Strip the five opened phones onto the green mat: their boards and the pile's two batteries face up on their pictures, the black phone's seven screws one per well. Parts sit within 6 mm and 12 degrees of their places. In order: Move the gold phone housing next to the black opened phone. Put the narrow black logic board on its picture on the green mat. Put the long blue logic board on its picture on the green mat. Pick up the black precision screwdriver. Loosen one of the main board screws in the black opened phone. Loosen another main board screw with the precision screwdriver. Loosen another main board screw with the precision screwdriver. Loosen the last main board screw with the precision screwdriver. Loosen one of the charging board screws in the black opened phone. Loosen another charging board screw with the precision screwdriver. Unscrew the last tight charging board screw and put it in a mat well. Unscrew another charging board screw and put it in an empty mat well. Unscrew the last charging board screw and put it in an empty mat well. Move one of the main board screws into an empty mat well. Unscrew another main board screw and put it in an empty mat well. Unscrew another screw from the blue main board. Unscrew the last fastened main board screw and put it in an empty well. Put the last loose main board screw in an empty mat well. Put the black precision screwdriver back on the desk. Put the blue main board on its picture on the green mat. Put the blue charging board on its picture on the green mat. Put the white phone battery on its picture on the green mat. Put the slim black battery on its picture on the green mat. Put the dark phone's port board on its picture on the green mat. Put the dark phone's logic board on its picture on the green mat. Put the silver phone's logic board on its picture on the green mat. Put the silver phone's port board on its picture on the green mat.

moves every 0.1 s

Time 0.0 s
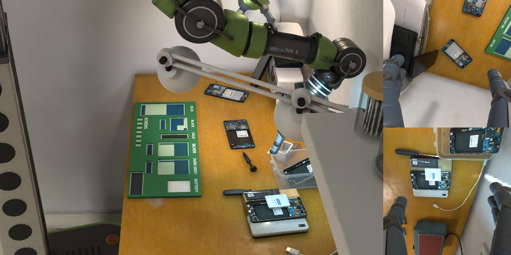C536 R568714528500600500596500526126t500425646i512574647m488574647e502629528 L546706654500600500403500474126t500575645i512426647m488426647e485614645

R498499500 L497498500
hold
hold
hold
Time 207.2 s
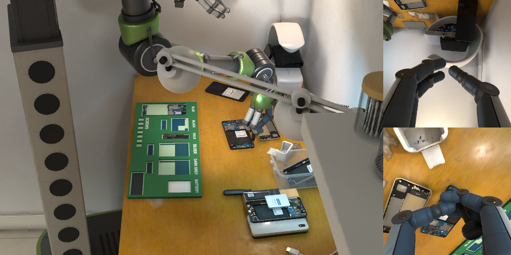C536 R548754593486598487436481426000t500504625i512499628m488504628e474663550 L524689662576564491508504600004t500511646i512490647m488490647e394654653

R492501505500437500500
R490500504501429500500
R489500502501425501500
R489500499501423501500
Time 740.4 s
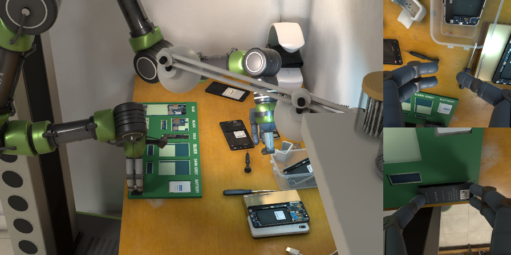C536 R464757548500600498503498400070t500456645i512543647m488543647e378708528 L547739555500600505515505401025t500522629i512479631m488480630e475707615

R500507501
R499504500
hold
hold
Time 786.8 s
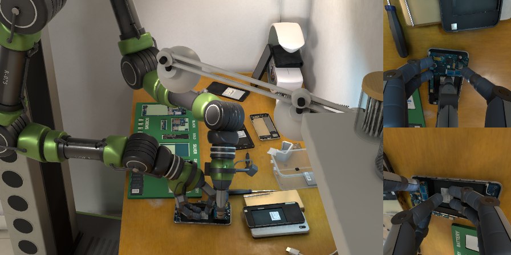C536 R507760518535594500406535500009t500485646i512510646m488510646e387711537 L518756519500600502494502400044t500530645i512470647m488470647e467706603

R499506501i500513504m500513504 Lt500474491i500522493m500521494
R499501501m500514504 L500498500t500478493i500518495m500518495
R499496501i500514504 L500497500t500481495i500516496m500515496
R498489501m500514504 L500495500t500483495i500514496m500514496
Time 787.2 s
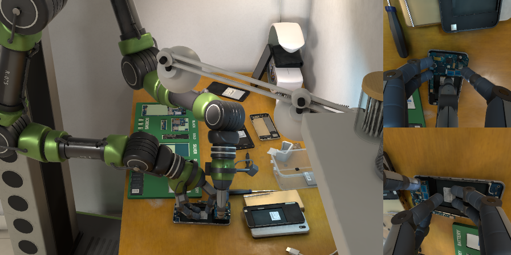C536 R507759518535594500406535500014t500485646i512516647m488516647e387711537 L519755518500600502494502400044t500530645i512470647m488470647e468706603

R498482501 L499494501t500485496i500513497m500512497
R498477501 L499493501t500486497i500512497m500511497
R499478501i500495499m500495499 L502492507501498498500t500487497i500511497
R499486501i500491497m500491497 L510492517502495495500t500488497m500510497
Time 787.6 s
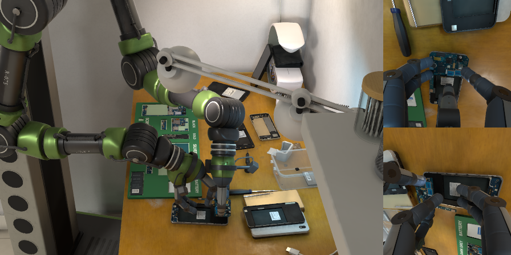C536 R507752518535594500406535500020t500485646i512521649m488522649e387711537 L519753519501600503495503400044t500531645i512470647m488470647e467706603

Ri500491497m500491497 L513492532504493492500m500510498
Rm500494498 L511491547505492490500i500510498
L500491557504494491500t500489498m500509498
L486491561503498495500
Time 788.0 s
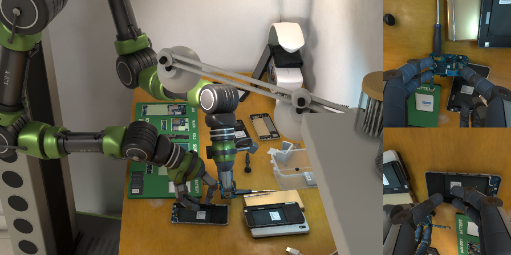C536 R507752518534594500406534500013t500485646i512515647m488514647e387711537 L522750535511599507503507400044t500531645i512470647m488470647e463710611

L474492561502501498500
L467492560501503500500
L465493558501503501500i500509498
L464493558501503501500
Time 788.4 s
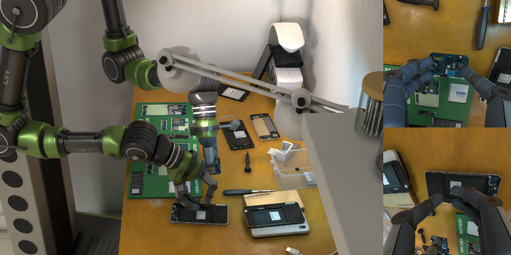C536 R507751518534594500406534500012t500485646i512514647m488514647e387711537 L512748555512599508500508400044t500531645i512470647m488470647e451715627

L464494557501503501500
L464494558501503501500
L465497557501502502500
L466503556499500504500
